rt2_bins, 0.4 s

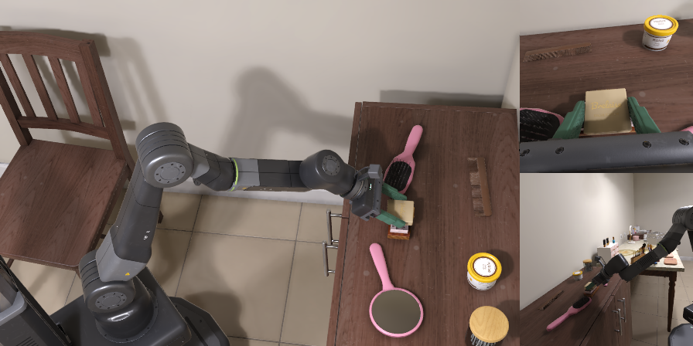R 695 -314 849, 55 -55 -62, -71 -71 0, 60. Camera 45 -933 2199, 27 54 -80, 81 -57 -11

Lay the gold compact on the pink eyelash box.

0 128 128 128 128 128 128 84
